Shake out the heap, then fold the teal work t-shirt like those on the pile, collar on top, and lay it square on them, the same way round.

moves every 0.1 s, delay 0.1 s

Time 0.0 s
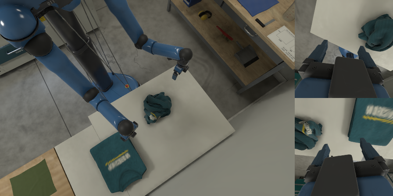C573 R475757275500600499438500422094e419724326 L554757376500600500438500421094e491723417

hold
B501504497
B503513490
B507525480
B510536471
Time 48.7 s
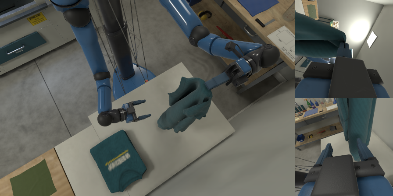C573 R501718304589534531533500406075e431728358 L550627300411509456492400496003e564666381

hold
hold
hold
hold
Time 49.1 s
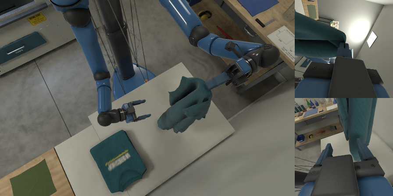C573 R501718304589534531533500406075e431728358 L550627300411509456492400496003e564666381

hold
hold
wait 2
R507497502500498498471
R514493503501496497500
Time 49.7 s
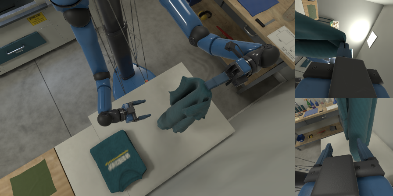C573 R502717305589533532534500406075e432727358 L549627300411509456492400496003e564666381

R522488505502495495500
R527485506503494494500
R530485506503493493500
R529485506503493493500
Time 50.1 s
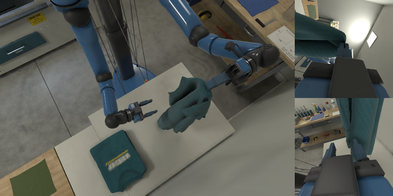C573 R513712307588524542543500410046e437724353 L550627300411509456492400496003e564666381

R523488505503494494500
R515491503502496496500
R507495502
L499499501
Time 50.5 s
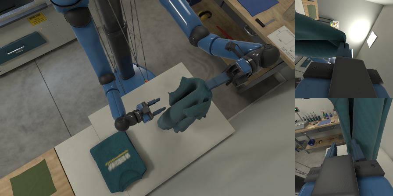C573 R521708308586517548549500413046e441722350 L550627300411509456492400496003e564666381

R499499501
hold
hold
hold
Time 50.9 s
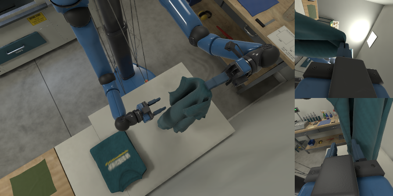C573 R521708308586517548549500413046e441722350 L550627300411509456492400496003e564666381

hold
hold
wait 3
R504499502
R508498503
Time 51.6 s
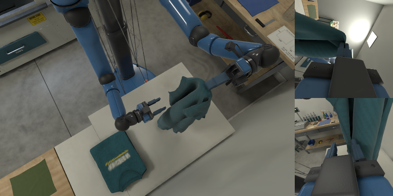C573 R521708308586517548548500413046e441722350 L550627300411509456492400496003e564666381

R512497505
R515498507
R516499508
R516500508
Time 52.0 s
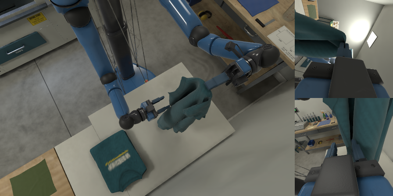C573 R528707311586517548549500413046e444721351 L550627300411509456492400496003e564666381

R515503507
R514506506
R509511503
R505515501
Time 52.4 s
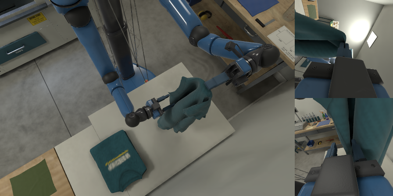C573 R534710313586517548549500413046e446722353 L550627300411509456492400496003e564666381

R502514500
R500510500
hold
hold
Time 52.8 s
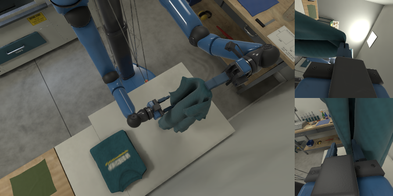C573 R534715313586517548549500413046e446722353 L550627300411509456492400496003e564666381

hold
R500500500
hold
hold
hold
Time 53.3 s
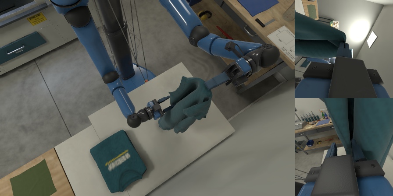C573 R534715313586517548548500413046e446722353 L550627300411509456492400496003e564666381

hold
hold
hold
hold
hold
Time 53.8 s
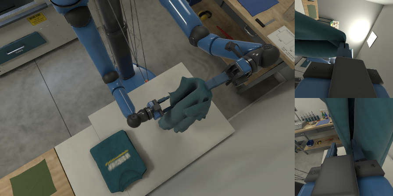C573 R534715313586517548548500413046e446722353 L550627300411509456492400496003e564666381

hold
R500500501500500500460
R499499501500500500460
R499499501500500500460
hold
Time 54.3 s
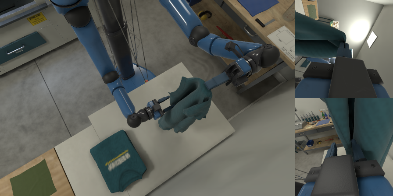C573 R534715313586517548548500413046e446722353 L550627300411509456492400496003e564666381

R500500500
R500500500500500500466
hold
hold
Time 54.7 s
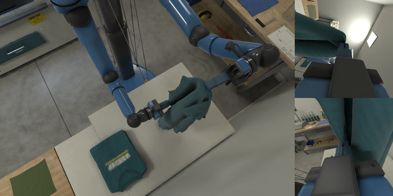C573 R534715313586517548548500413003e446722353 L550627300411509456492400496003e564666381

hold
hold
hold
hold
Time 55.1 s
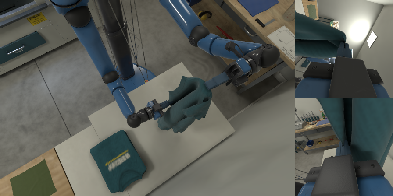C573 R534715313586517548548500413003e446722353 L550627300411509456492400496003e564666381

hold
hold
hold
hold
